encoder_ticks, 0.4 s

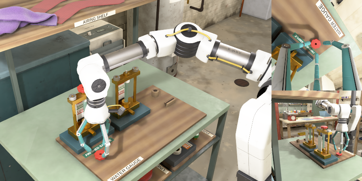R joints 107 -17 -107 58 -67 80 143, 466 287 58, 0 -1 -100, -31 95 0, 54, tips 0 -33 200, 29 17 199, -29 17 199. Torso joints 335. Base. Camera -220 805 889, 58 -59 -56, -70 -71 2
3264,1850,829,2709,1283,2958,3677,54,0,-33,200,29,17,199,-29,17,199,335,0,0,2048

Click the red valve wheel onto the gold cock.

3263,1853,828,2714,1280,2953,3678,54,0,-33,200,29,17,199,-29,17,199,335,0,0,2048
